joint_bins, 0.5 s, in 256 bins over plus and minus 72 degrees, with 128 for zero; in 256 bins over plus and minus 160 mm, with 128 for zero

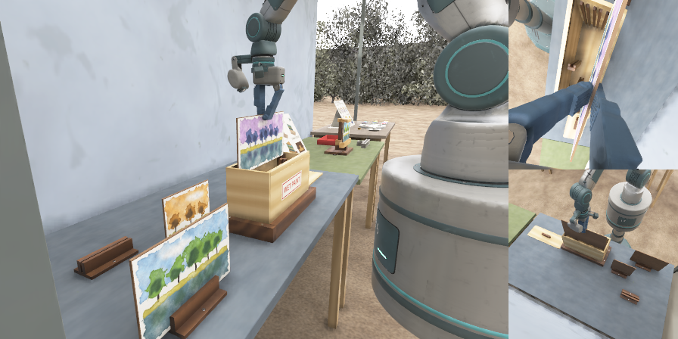R joints 37 25 105 1 50 70, 450 -313 287, 1 1 -100, 95 -30 0, 3. Torso joints 273. Base. Camera 315 571 370, 18 -95 -25, -98 -18 -1

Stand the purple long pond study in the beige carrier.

128 138 133 128 114 128 0 128 128 128 128
